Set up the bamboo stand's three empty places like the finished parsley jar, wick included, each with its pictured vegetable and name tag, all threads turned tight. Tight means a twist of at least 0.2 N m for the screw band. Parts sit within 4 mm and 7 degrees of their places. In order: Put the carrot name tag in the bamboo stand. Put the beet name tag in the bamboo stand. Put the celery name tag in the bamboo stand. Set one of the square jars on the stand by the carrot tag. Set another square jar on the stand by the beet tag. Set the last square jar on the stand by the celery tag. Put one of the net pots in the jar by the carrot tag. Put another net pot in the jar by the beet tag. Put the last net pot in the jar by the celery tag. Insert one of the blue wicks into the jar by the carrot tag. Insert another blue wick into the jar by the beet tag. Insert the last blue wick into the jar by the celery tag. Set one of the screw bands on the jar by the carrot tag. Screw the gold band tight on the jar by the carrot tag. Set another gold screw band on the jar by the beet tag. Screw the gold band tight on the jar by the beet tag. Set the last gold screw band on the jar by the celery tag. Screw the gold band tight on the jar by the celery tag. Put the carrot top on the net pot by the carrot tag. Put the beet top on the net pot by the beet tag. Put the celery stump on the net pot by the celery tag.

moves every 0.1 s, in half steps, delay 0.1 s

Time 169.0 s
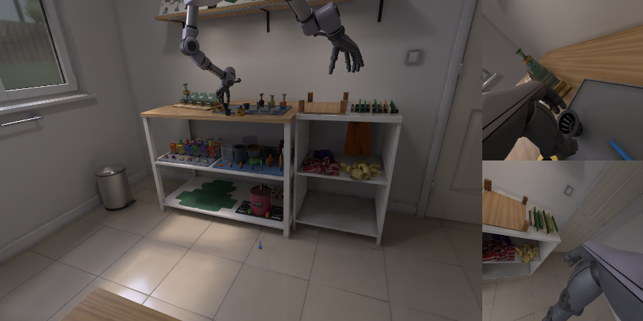C522 R607521537500600500588500547096t515488623i526605624m505606625r484606622l460602603e526433488 L470578715500600500561500421056t515489624i524417626m505418625r489460566l473463559e432486652

Lt500496500i500505500m500505500
Lt500496500i500505500m500505500
Lt500496500i500505500m500505500
Lt500496500i500505500m500505500
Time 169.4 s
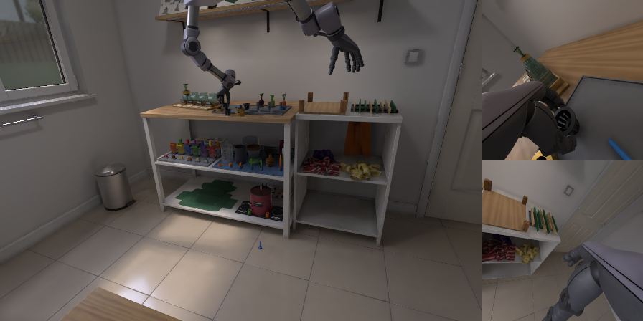C522 R607521537500600500588500547096t515488623i526605624m505606625r484606622l460602603e526433488 L471580715500600500561500421043t515483624i523425626m505425625r489460566l473463559e433486653

Lt500496500i499505500m500505500
Lt500496500i499506500m500505500
Lt500496500i499506500m500505500
Lt500501500i500501500m500505500
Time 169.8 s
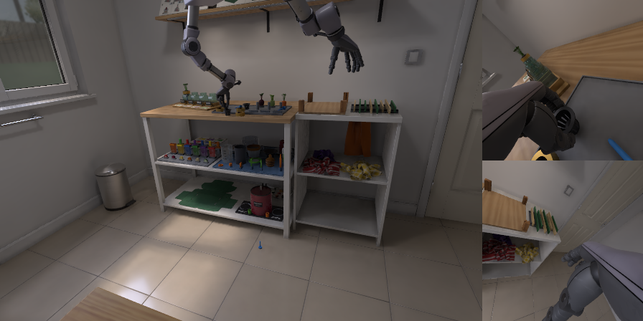C522 R607521537500600500588500547096t515488623i526605624m505606625r484606622l460602603e526432488 L471580715500600500561500421034t515480624i523430626m505432625r489460566l473463559e433486653

Lm500505500
Lm500502500
Lt500493499i500505499
Lt500489499i499506499m500501499r500500497l500500498
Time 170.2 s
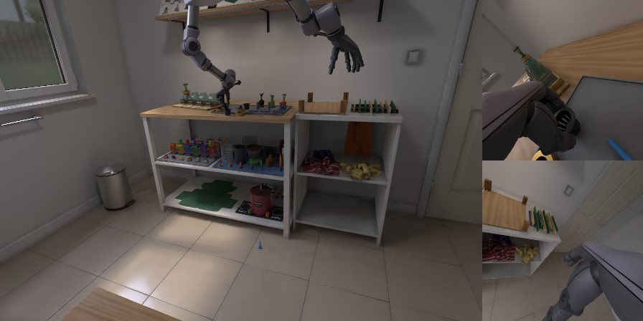C522 R607521537500600500588500547096t515488623i526605624m505606625r484606622l460602603e526432488 L471580715500600500561500421033t515481624i522431626m505434626r489460566l473463559e433486653

Lt500492499i500505499
L500496500m500502499r500500497l500500497
L496482502i500505499m500503499r500500497
L494468505l500500498
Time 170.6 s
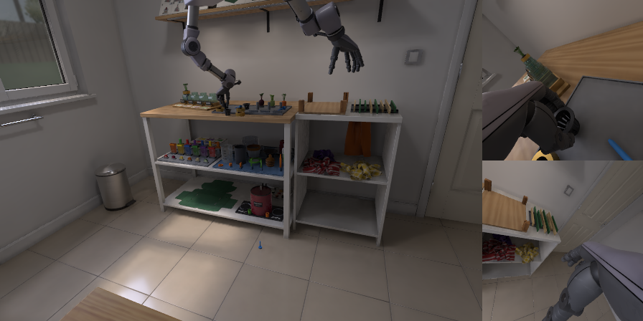C522 R607521537500600500588500547096t515488623i526605624m505606625r484606622l460602603e526432488 L470579715500600500561500421032t515479624i522431626m505434625r489460562l473463557e433486653

L483460515t501493499r500500497l500500498
L472454528r500499498l500499498
L455440543i500505499r500499498l500499498
L440428555
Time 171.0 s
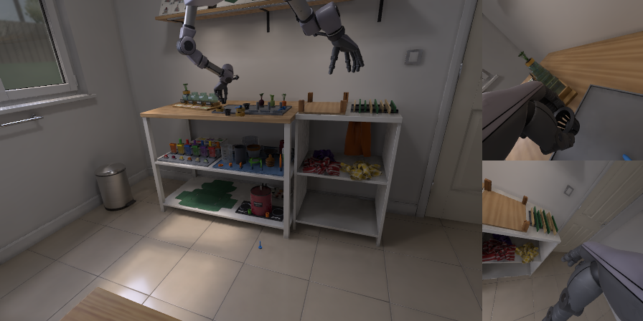C522 R607521537500600500588500547096t515488623i526605624m505606625r484606622l460602603e526432488 L466570719500600500561500421031t515479624i522431626m505434625r488459559l473462554e427485653

L436424559i500506499r500499499l500499498
L437426561t502492499m500503499r500499499
L447442551r500499499l500499499
L455460543r500499499l500499499
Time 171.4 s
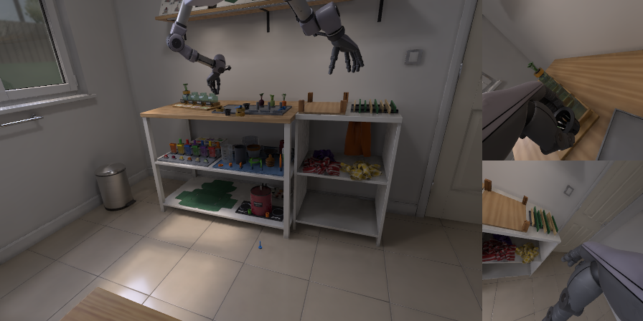C522 R607521537500600500588500547096t515488623i526605624m505606625r484606622l460602603e526432488 L452554732500600500561500421031t515479624i522431626m505434625r488458557l472461552e406476666

L455480543t501491499
L444490553r500500499
L424496572
L412500583
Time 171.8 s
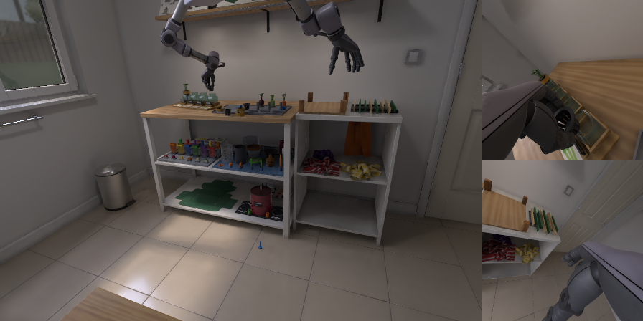C522 R607521537500600500588500547096t515488623i526605624m505606625r484606622l460602603e526432488 L442551741500600500561500421031t515479624i522431626m505434625r488457556l472460551e399470676

L405500591
L406500588
L409498586500500500500
L412498583
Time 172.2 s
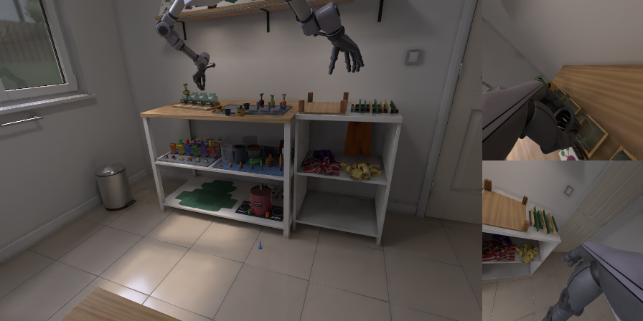C522 R607521537500600500588500547096t515488623i526605624m505606625r484606622l460602603e526432488 L423551759500600500561500421031t515479624i522431626m505434625r488457556l472460551e390455694

L431498567
L449500546
L466506531
L477510521
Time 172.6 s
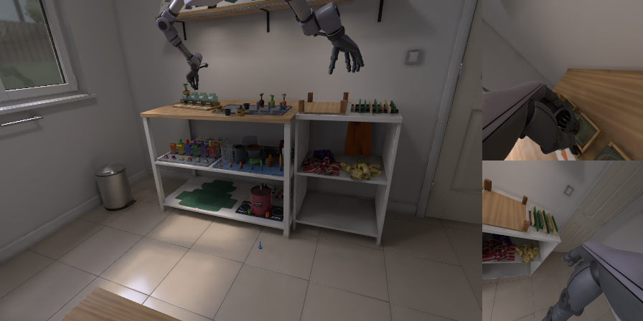C522 R607521537500600500588500547096t515488623i526605624m505606625r484606622l460602603e526432488 L409551773500600500561500421031t515479624i522431626m505434625r488457556l472460551e389446705

L490510507
L496504502
hold
hold
hold
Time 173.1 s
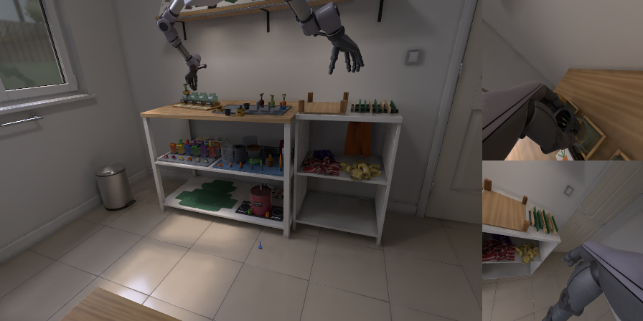C522 R607521537500600500588500547096t515488623i526605624m505606625r484606622l460602603e526432488 L408553774500600500561500421031t515479624i522431626m505434625r488457556l472460551e390448705

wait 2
L498512501
L496524500
L496532497
L499530498t500494499i500505499m500502499
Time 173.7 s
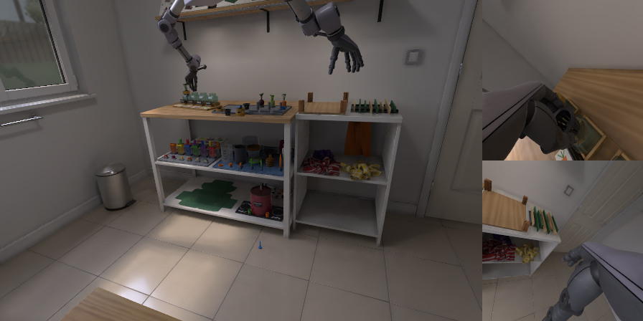C522 R607521537500600500588500547096t515488623i526605624m505606625r484606622l460602603e526433488 L407555774500600500561500421031t515479624i522431626m505434625r488457556l472460551e391451703

L500520500t500498500i500502500m500501500
Lt500501500i500499500m500499500
hold
Lt501500500i500498500m500499500
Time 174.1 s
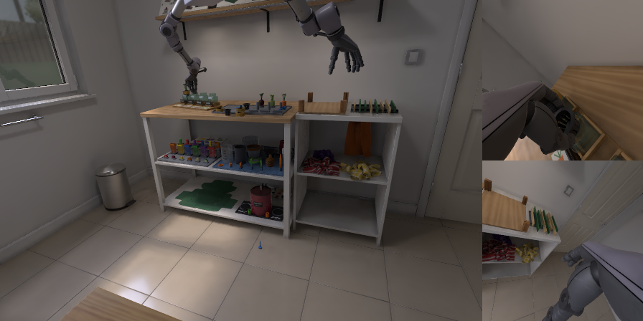C522 R607521537500600500588500547096t515488623i526605624m505606625r484606622l460602603e526433488 L407559774500600500561500421033t515481625i522431625m505434625r488457556l472460551e394455701

Lt501500500i500498500m500498500
L500502500t500502500i500495500m500497500
Lt500503500i501494501m500495500
hold
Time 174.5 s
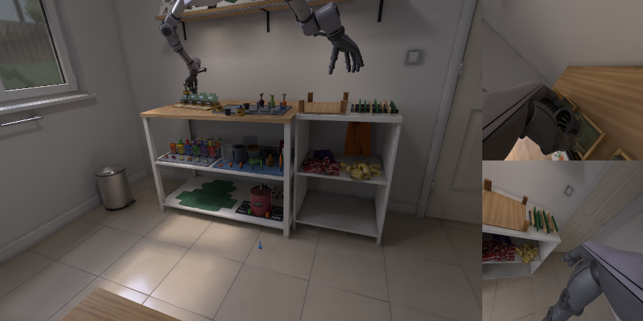C522 R607521537500600500588500547096t515488623i526605624m505606625r484606622l460602603e526433488 L407559774500600500561500421037t515482625i523428625m505432625r488457556l472460551e394455701

Lt500501500i500499500m500496501
Lm500496501
L500502500i500498500m500491501r500502504l500501504
Li500498500m500491501r500501505l500502505
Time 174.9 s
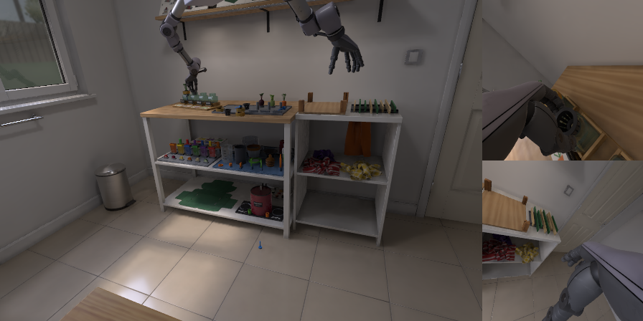C522 R607521537500600500588500547096t515488623i526605624m505606625r484606622l460602603e526432488 L407559774500600500561500421042t515484625i523425626m505429625r488457556l472460551e394455701

L500504500t500502500i500496500m500491501r500501505l500502505
L500504500t500501500i500499500m500499500r500501505l500501504
Lt500504500i500496500m500499500r500501505
Lt500505500i500496500m500498500l500500502
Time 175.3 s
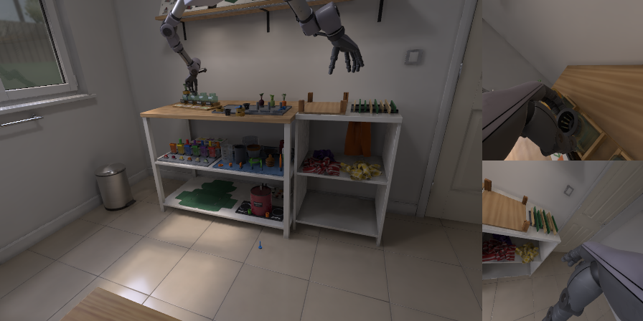C522 R607521537500600500588500547096t515488623i526605624m505606625r484606622l460602603e526432488 L407560774500600500561500421049t515485625i523422626m505420626r489459562l473462557e394456700

hold
Lt500501500
hold
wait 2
L500480500
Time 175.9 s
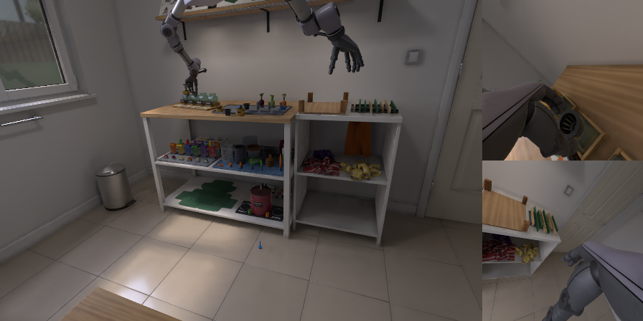C522 R607521537500600500588500547096t515488623i526605624m505606625r484606622l460602603e526432488 L407560774500600500561500421056t515489625i524418626m505418626r489460566l473462559e394456700

L500460500
L499446503
L501448497
L507458487500504500500
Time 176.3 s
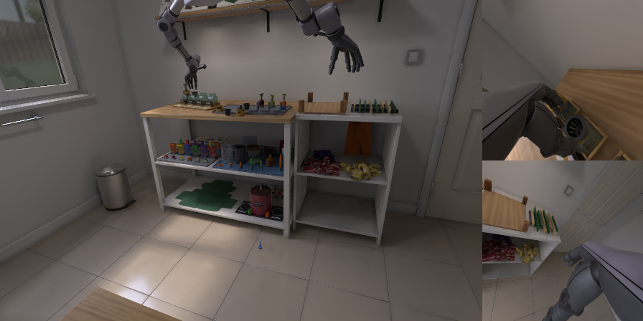C522 R607521537500600500588500547096t515488623i526605624m505606625r484606622l460602603e526432488 L407550774500600500561500421056t515489625i524418626m505418626r489460566l473462559e389444706

L515474477500508500500t500501500i500498500m500498500
L526494462499514498500t500505500i501494500m500495500
L532506452499518498500
L531510451500518500500
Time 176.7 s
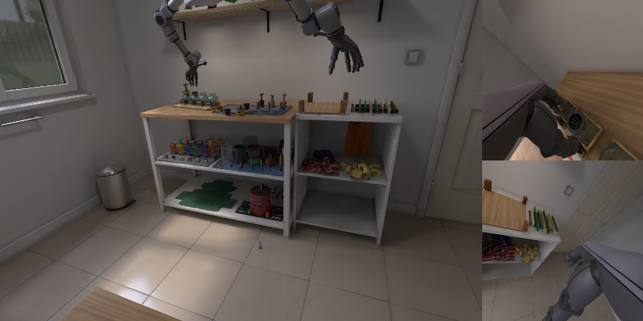C522 R607521537500600500588500547096t515488623i526605624m505606625r484606622l460602603e526432488 L412548767500600500554500416064t515493625i524413626m505414626r489460566l473462559e385440705

L527508460500514500500
L515506477500508500500
hold
L500500500
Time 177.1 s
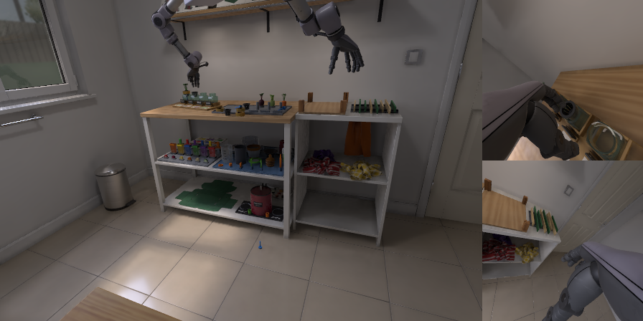C522 R607521537500600500588500547096t515488623i526605624m505606625r484606622l460602603e526433488 L415549761500600500548500412066t515494625i524413626m505413626r489460566l473462559e384442701

hold
B500499500
B501490500
B503475500
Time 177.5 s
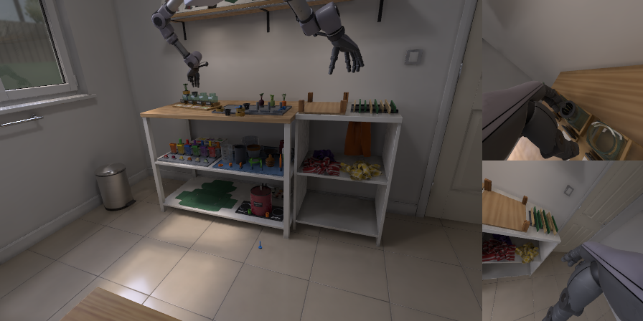C522 R607522537500600500588500547096t515488623i526605624m505606625r484606622l460602603e526433487 L415549761500600500548500412066t515494625i524413626m505413626r489460566l473462559e385442700

B505460499
B506450499
B506450499
B505458500
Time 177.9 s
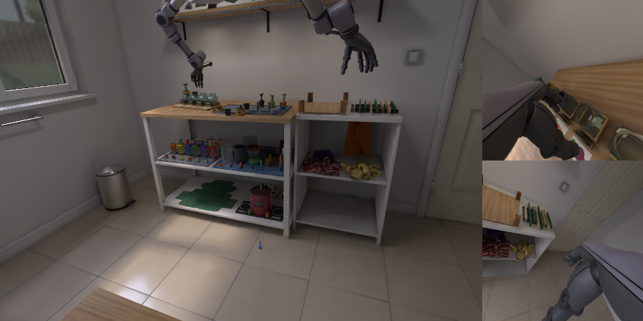C522 R618521520500600500589500546096t515488623i526605624m505606625r484606622l460602603e537433471 L427549745500600500548500412066t515494625i524413626m505413626r489460566l473462559e396442685

B503472500
hold
hold
hold
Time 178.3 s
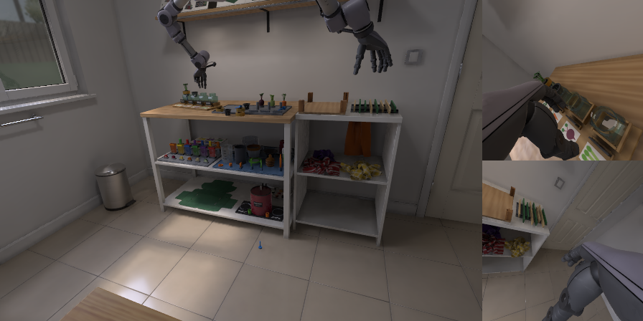C522 R623521514500600500589500546096t515488623i526605624m505606625r484606622l460602603e541432465 L431549738500600500548500412066t515494625i524413626m505413626r489460566l473462559e400442678

hold
hold
hold
L510504484500506500500
L523512466500512500500
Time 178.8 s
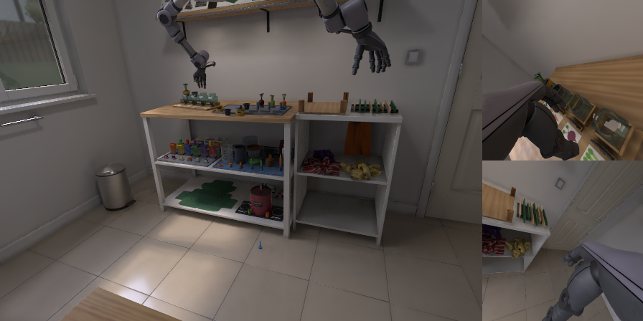C522 R622521515500600500589500546096t515488623i526605624m505606625r484606622l460602603e541432466 L430549739500600500548500412066t515494625i524413626m505413626r489460566l473462559e399442679

L540522437500522500500
L553526419500528500500
L562532401500534500500
L567534397499536498500
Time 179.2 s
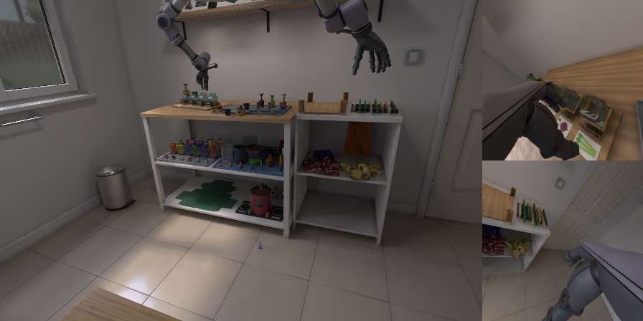C522 R622521515500600500589500546096t515488623i526605624m505606625r484606622l460602603e541433466 L438552728499600500535500406066t515494625i524413626m505413626r489460566l473462559e399449667

L568534396499538498500
L569534393499540498500
L570534395499538498500
L569534393500538500500
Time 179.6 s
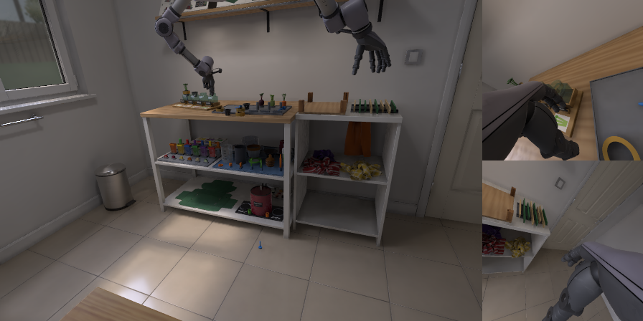C522 R622521515500600500589500546096t515488623i526605624m505606625r484606622l460602603e541433465 L452559706500600500509500400066t515494625i524413626m505413626r489460566l473462559e403460645

L569534393499538498500
L567534394499538498500
L562534401499536498500
L559532408499534498500
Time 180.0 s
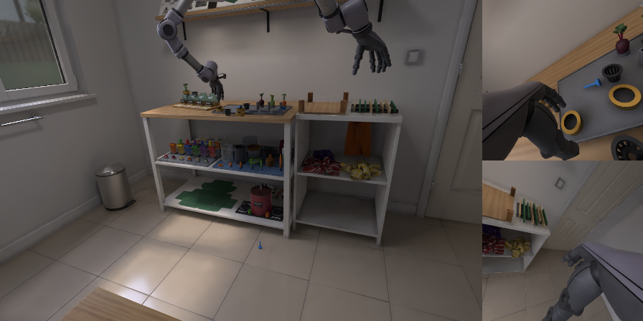C522 R622521515500600500589500546096t515488623i526605624m505606625r484606622l460602603e541433466 L466566684499600501482501402066t515494625i524413626m505413626r489460566l473462559e411466625

L544524428497526499500
L529516452497518499500
L513508478
L503504492
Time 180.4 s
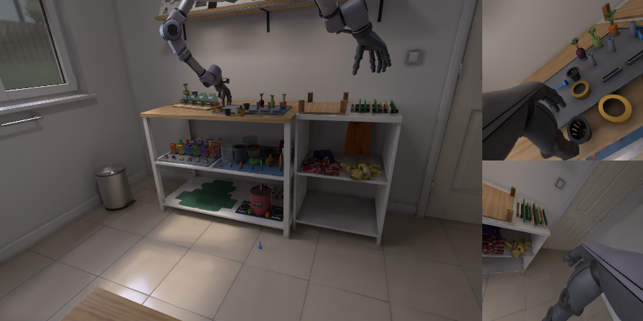C522 R622521515500600500589500546096t515488623i526605624m505606625r484606622l460602603e541433466 L477572668500600500462500407066t515494625i524413626m505413626r489460566l473462559e418468615

hold
hold
hold
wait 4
L499500503
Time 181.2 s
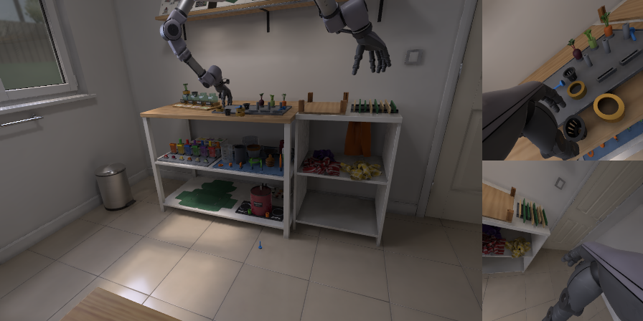C522 R622521515500600500589500546096t515488623i526605624m505606625r484606622l460602603e541432465 L477572668500600500462500407066t515494625i524413626m505413626r489460566l473462559e418468615

hold
hold
hold
L499520498500502500500t500499500m500502500
L499542498t500496500i500503500m500505500
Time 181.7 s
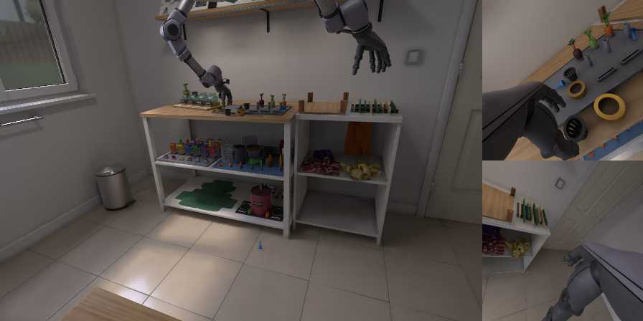C522 R622521515500600500589500546096t515488623i526605624m505606625r484606622l460602603e541432465 L477572668500600500462500407066t515494625i524413626m505413626r489460566l473462559e418469616

L500550500
L500544500t500496500i500503500m500505500
L499528498t500496500i500503500m500505500
Li500504500m500506500
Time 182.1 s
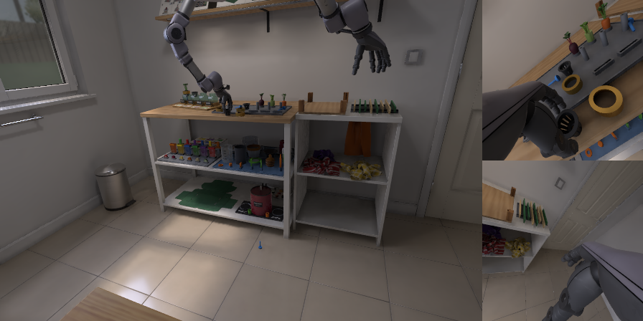C522 R622521515500600500589500546096t515488623i526605624m505606625r484606622l460602603e541433465 L477581668500600500462500408058t515490625i524415626m505418626r489460566l473462559e421472620

Lt500496500i500504500m500506500
L498500501t500496500i500504500m500506500
Lt500496500i500505500m500506500
Lt500496500i499505500m500506500
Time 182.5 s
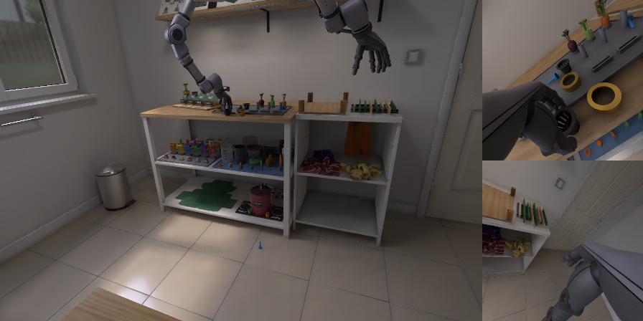C522 R622521515500600500589500546096t515488623i526605624m505606625r484606622l460602603e541433465 L477582668500600500461500408046t515485625i523421626m505427626r489460566l473462559e421473621

Lt500496500i499506500m500506500
Lt500495500i499506500m500506500
Lt500495500i499507500m500506500
Lt500495500i499507500m500506500
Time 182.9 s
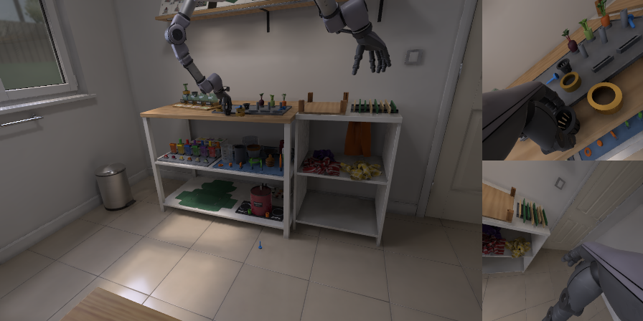C522 R622521515500600500589500546096t515488623i526605624m505606625r484606622l460602603e541432465 L476582668500600500461500408035t515481625i523427626m505433626r489460566l473462559e421473621

Lt500497499i500502499m500502499
Lt500492498i500503499m500503498r500500499l500500499
Lt501489498i500504499m500504498r500500497l500500497
hold
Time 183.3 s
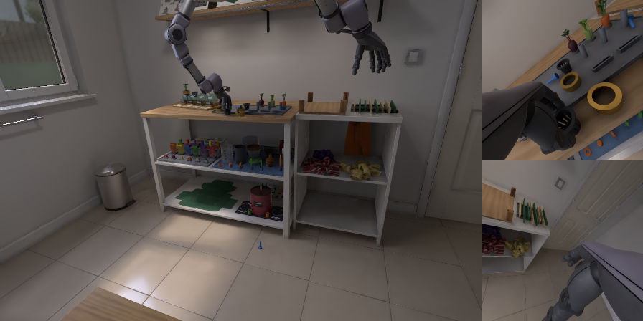C522 R622521515500600500589500546096t515488623i526605624m505606625r484606622l460602603e541432465 L476582668500600500461500408032t515480624i523430626m505435626r489460566l473462559e421473621

L500498500i500505499m500505498r500500497l500500498
L499484503r500500497l500500498
L496472509500498500500l500500498
L488470522500494500500r500500497l500500498
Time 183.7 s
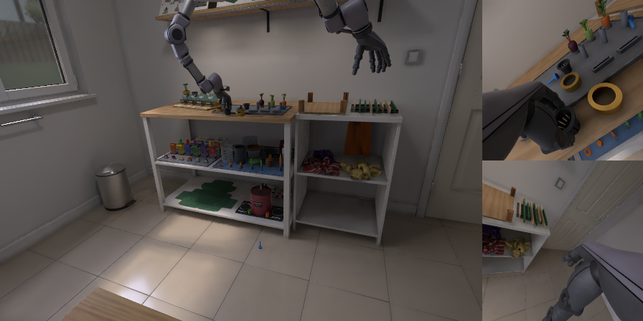C522 R622521515500600500589500546096t515488623i526605624m505606625r484606622l460602603e541432465 L476581668500600500462500408030t515479624i522430626m505436625r489460562l473462556e421472620

L481472537500492500500
L468470561500488500500r500499497l500499498
L456466581503482501500
L447460599503478501500
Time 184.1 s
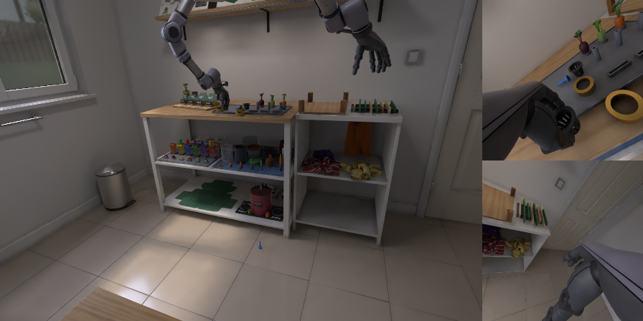C522 R622521515500600500589500546096t515488623i526605624m505606625r484606622l460602603e541432465 L472575676500600499467499406030t515479624i522431625m505436625r488459558l473462553e416469622

L441458606500476500500r500499499l500499498
L440456611500476500500
L440456611501476502500
L440456611501476502500
